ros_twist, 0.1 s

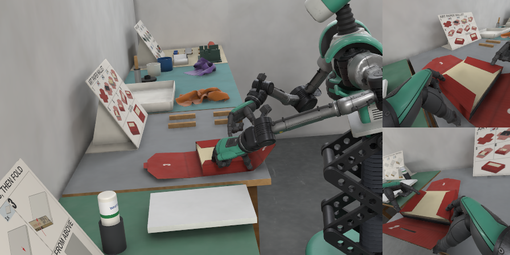R 437 161 48, -19 72 -67, 97 26 1, 63, tips 13 -12 123, 17 89 127, 6 44 75, -10 40 66, -21 39 59. L 450 384 38, 9 -52 -85, -98 12 -17, 69, tips 15 12 123, 15 -99 125, 6 -44 75, -10 -40 66, -21 -39 60. Base. Camera 236 1759 618, 22 -92 -31, -98 -20 -8

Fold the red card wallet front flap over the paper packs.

right_twist: {linear: {x: 0.077, y: 0.031, z: 0.037}, angular: {x: -0.19, y: 0.63, z: 0.02}}
right_gripper: {position: 0.064}
right_thumb: {thumb_x: 0.000, thumb_y: 0.000, thumb_z: 0.000}
right_index: {index_x: -0.002, index_y: 0.016, index_z: -0.004}
right_middle: {middle_x: 0.000, middle_y: 0.000, middle_z: 0.000}
right_ring: {ring_x: 0.000, ring_y: 0.000, ring_z: 0.000}
right_little: {little_x: 0.000, little_y: 0.000, little_z: 0.000}
left_twist: {linear: {x: 0.000, y: 0.000, z: 0.000}, angular: {x: 0.00, y: 0.00, z: 0.00}}
left_gripper: {position: 0.065}
left_thumb: {thumb_x: 0.000, thumb_y: 0.000, thumb_z: 0.000}
left_index: {index_x: 0.000, index_y: 0.000, index_z: 0.000}
left_middle: {middle_x: 0.000, middle_y: 0.000, middle_z: 0.000}
left_ring: {ring_x: 0.000, ring_y: 0.000, ring_z: 0.000}
left_little: {little_x: 0.000, little_y: 0.000, little_z: 0.000}
cmd_vel: {linear: {x: 0.000, y: 0.000}, angular: {z: 0.00}}
